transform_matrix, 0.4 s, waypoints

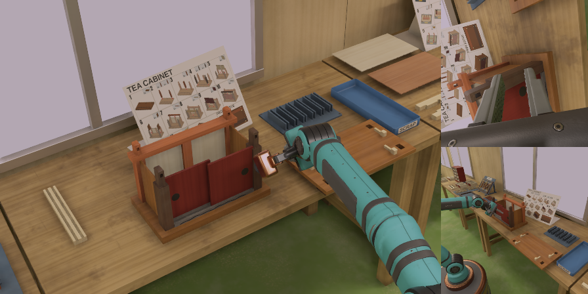R 513 -55 1021, 73 -9 -67, -68 -12 -72, 26. Base. Camera -668 596 2042, 75 -28 -59, -38 -92 -5
matrix: 0.016 -0.681 0.732 0.513 -0.988 -0.123 -0.093 -0.055 0.153 -0.722 -0.675 1.021; gripper: 0.026
base: 0.000 0.000 0.000

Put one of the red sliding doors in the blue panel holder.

matrix: 0.152 -0.932 0.329 0.572 -0.988 -0.152 0.024 0.042 0.027 -0.329 -0.944 1.033
